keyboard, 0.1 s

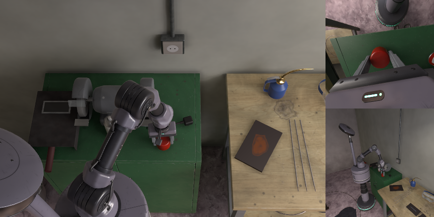R -66 1728 758, 0 100 0, -100 0 -8, 62. Camera 1763, -3 88 47, 100 4 0

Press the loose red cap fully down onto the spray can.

> x4
